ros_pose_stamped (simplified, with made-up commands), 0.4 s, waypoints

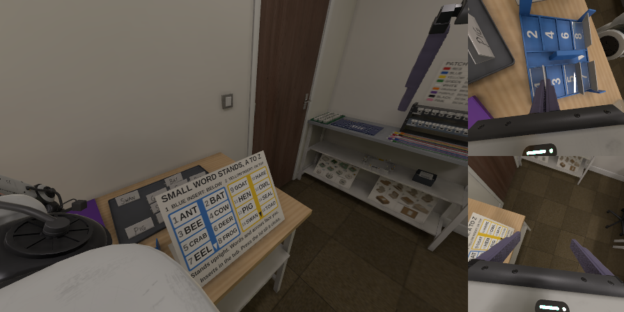R 562 35 521, 40 6 -91, 14 -99 0, 128. L -13 557 34, 12 -44 -89, -34 -86 38, 2. Base. Camera 130 68 587, 57 66 -50, 75 -66 0
right_pose: {position: {x: 0.5619, y: 0.0351, z: 0.5209}, orientation: {x: -0.976, y: -0.068, z: -0.208, w: 0.015}}
right_gripper: {position: 0.1280}
left_pose: {position: {x: -0.0133, y: 0.5568, z: 0.0340}, orientation: {x: 0.960, y: -0.156, z: 0.099, w: 0.213}}
left_gripper: {position: 0.0020}
base: {forward: 0.0000, left: 0.0000, turn_left: 0.000}

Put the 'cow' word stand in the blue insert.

right_pose: {position: {x: 0.5617, y: 0.0351, z: 0.5209}, orientation: {x: -0.976, y: -0.068, z: -0.208, w: 0.014}}
left_pose: {position: {x: -0.0145, y: 0.5595, z: 0.0401}, orientation: {x: 0.960, y: -0.155, z: 0.098, w: 0.212}}
left_gripper: {position: 0.0240}
base: {forward: -0.0002, left: 0.0000, turn_left: 0.000}
